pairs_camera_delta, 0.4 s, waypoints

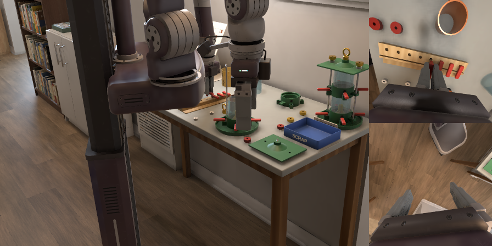R 128 -20 870, 6 90 42, 24 -42 87, 94. L 101 -137 1785, 6 91 42, 82 -28 50, 11. Base. Camera 686, -6 -91 -42

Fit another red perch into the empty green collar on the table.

R: position x=+0 y=+1 z=-1 rotation rx=+0.1 ry=+0.0 rz=+0.0 | L: position x=+37 y=-81 z=-39 rotation rx=-1.6 ry=-24.9 rz=-11.8 grip=-10 | base forward=+0 left=+0 turn_left=+0.0
